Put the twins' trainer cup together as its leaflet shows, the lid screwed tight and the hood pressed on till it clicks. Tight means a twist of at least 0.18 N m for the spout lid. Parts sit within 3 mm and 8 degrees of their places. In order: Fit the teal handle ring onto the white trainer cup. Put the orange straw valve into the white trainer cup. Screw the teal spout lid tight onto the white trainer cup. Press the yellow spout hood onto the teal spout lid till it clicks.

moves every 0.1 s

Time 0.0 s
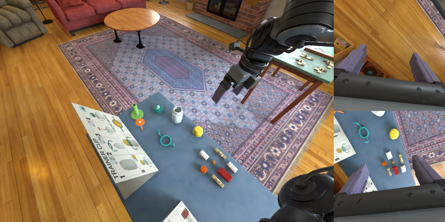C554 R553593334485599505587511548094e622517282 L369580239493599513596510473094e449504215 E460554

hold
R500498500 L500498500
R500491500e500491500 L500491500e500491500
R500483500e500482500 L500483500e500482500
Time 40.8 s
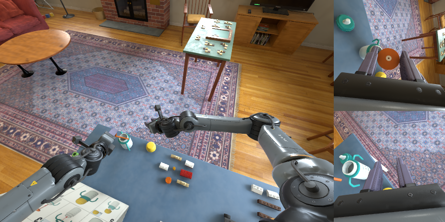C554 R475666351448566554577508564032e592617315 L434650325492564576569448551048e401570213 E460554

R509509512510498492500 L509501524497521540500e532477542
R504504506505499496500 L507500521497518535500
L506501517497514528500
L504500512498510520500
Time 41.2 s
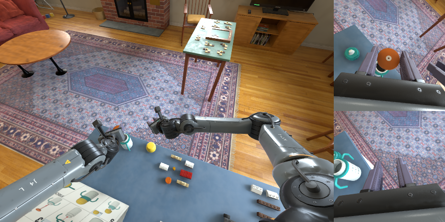C554 R477668353450565558576500565032e592616315 L436651333482562577594488533048e413563228 E460554

L503499508499507513500e510499509
L501500504500504506500e503503504
L501501501500501502500e500503500
Le500501500
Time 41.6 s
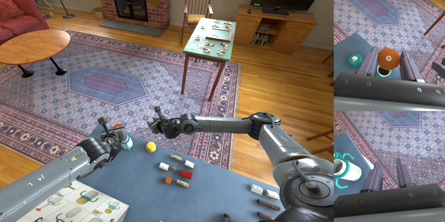C554 R477668353450565558576500565032e592616315 L437651335479560577597500526048e416563231 E460554

hold
hold
L500504499
L500509499501500499500
L501517499e497517499
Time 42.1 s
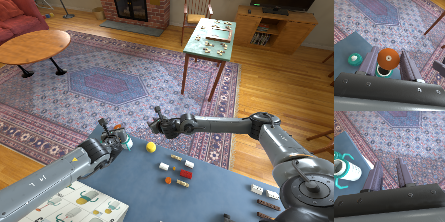C554 R477668353450565558576500565032e592616315 L437653335479559578596499526048e416564231 E460554

L500523499e495526498
L500528499e499524501
L500531499501500500500e501527500
L501531500e500529498
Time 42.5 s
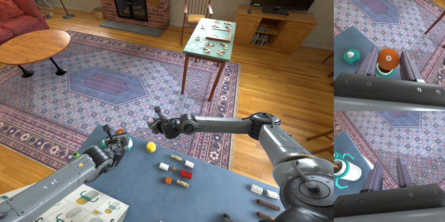C554 R477668353450565558576500565032e592616315 L437663335479559578596499526048e416575231 E460554

L500528499e502525499
L500521500e503518500
L500515500e501515498
L500508500e499512496
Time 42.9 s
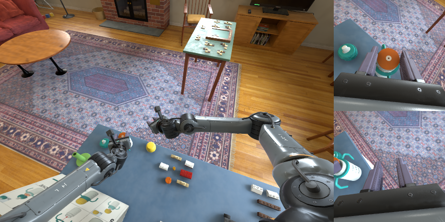C554 R477667353450565558576500565032e592616315 L438674335479559578596499526048e416584230 E460554

L500505500e499508497
Le499504498
hold
hold
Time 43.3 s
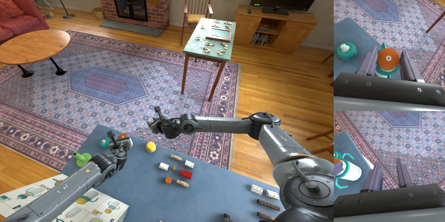C554 R477668353450565558576500565032e592616315 L438676335479559578596499526048e416587229 E460554

hold
L500500500500500500522
hold
hold
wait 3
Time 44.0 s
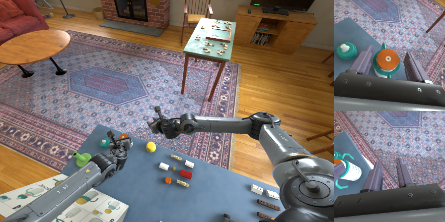C554 R477668353450565558576500565032e592616315 L438676335479559578596499526070e416587229 E460554

hold
hold
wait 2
L500497498
L501494495
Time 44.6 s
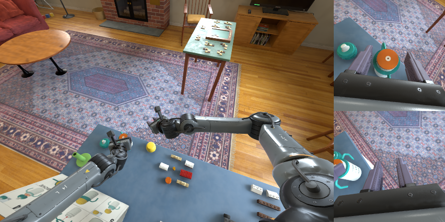C554 R477668353450565558576500565032e592616315 L438675334479559578596499526070e416586229 E460554

L501490492
L503488490
L503487490
L502487490
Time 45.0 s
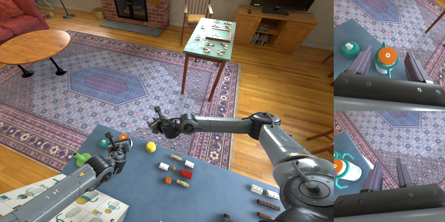C554 R477668353450565558576500565032e592616315 L439670330479559578596499526070e412583227 E460554

L502489492
L501493494
L501496498
hold
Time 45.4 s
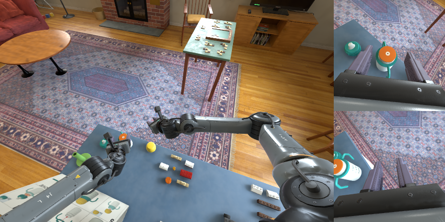C554 R477668353450565558576500565032e592616315 L439667328479559578596499526070e410580225 E460554

hold
hold
B500500497
B500500489
B500500477
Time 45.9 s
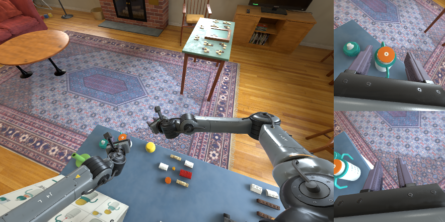C554 R477668353450565558576500565032e592616315 L439667328479559578596499526070e410580225 E460554

B500500465
B500500454
B500500444
B500500436
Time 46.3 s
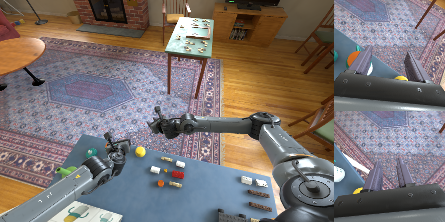C554 R477668353450565558576500565032e595616314 L439667328479559578596499526070e411580228 E460554

B500500431
B500500427
B500500425
B500500425
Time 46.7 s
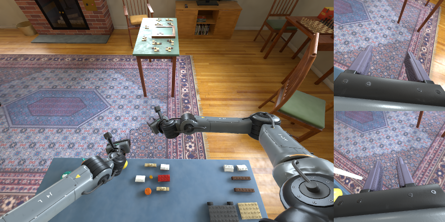C554 R477668353450565558576500565032e592616315 L439667328479559578596499526070e410580225 E460554

B500500427
B500500431
B500500438
B500500446
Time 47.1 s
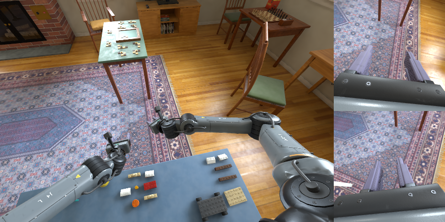C554 R477668353450565558576500565032e592616315 L439667328479559578596499526070e410580225 E460554

B500500456
B500500466
B500500478
B500500490
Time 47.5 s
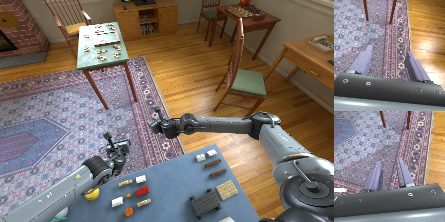C554 R477668353450565558576500565032e592616315 L439667328479559578596499526070e410580225 E460554

hold
hold
hold
hold
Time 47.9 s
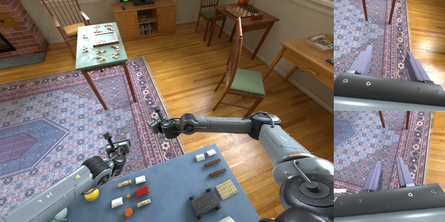C554 R477668353450565558576500565032e592616315 L439667328479559578596499526070e410580225 E460554

hold
E511500
E534500
E565500
E597500
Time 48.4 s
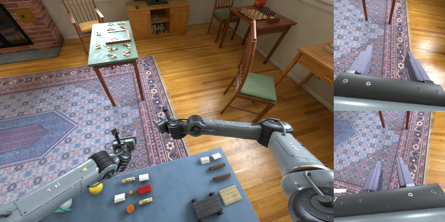C554 R492668355458565564583500555032e602616304 L451667335489559580599499514070e410580236 E467554

E623500
E643500
E652500
E652500
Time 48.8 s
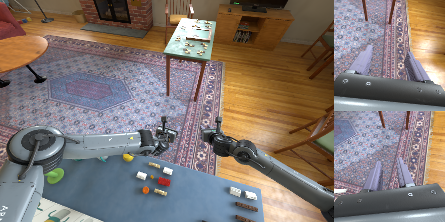C554 R562668339500565576600500501032e625616236 L517667344535559573591499458070e428580284 E500554

E641500
E622500
E594500
E559500
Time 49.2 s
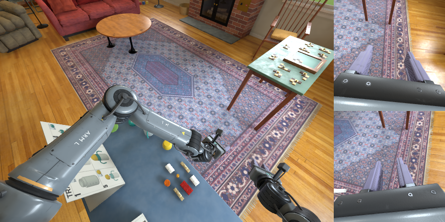C554 R610668290540565565585500447032e609616168 L575667318568559543554499416070e468580315 E532554

hold
hold
hold
hold
